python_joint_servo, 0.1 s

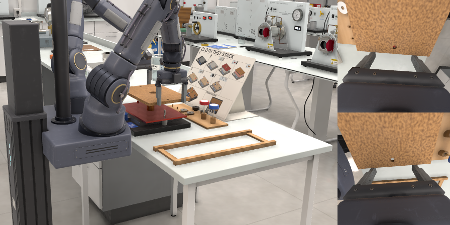R joints -19 34 13 109 -32 54 -37, 389 -45 130, -1 -2 -100, 100 0 -1, 100. L joints 30 19 33 117 -40 54 -62, 387 255 131, 1 1 -100, -100 -1 -1, 101. Torso joints 526. Base. Camera -478 -1538 593, 48 83 -28, 87 -49 2
right.servo_j([-0.334, 0.592, 0.224, 1.899, -0.550, 0.946, -0.649])
right.gripper.move(0.100)
left.servo_j([0.530, 0.338, 0.580, 2.037, -0.695, 0.947, -1.090])
left.gripper.move(0.101)
torso.move(0.526)
base.move(0.000, 0.000, 0.000)

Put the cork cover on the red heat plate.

right.servo_j([-0.367, 0.635, 0.220, 1.912, -0.564, 0.884, -0.591])
left.servo_j([0.558, 0.351, 0.560, 2.063, -0.710, 0.901, -1.107])
left.gripper.move(0.100)
